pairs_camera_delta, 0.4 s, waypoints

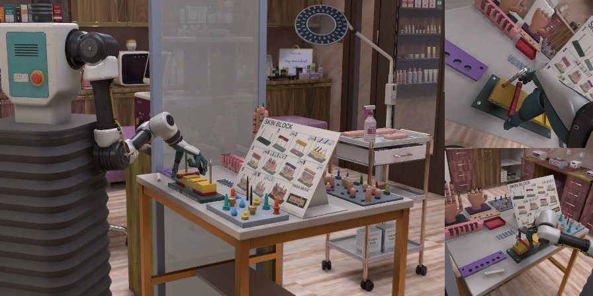R -127 94 2271, 0 98 19, 89 -8 44, 96, tips 15 -12 123, 24 105 124, 6 105 125, -10 41 65, -21 39 60. Base. Camera 588, 0 -98 -19

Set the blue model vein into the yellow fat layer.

position x=+5 y=-25 z=-5 grip=-8 thumb thumb_x=+0 thumb_y=+10 thumb_z=+1 index index_x=+0 index_y=-13 index_z=+1 middle middle_x=+0 middle_y=-11 middle_z=+0 ring ring_x=+0 ring_y=-1 ring_z=+0 little little_x=+0 little_y=+0 little_z=+0 | base forward=+0 left=+0 turn_left=+0.0
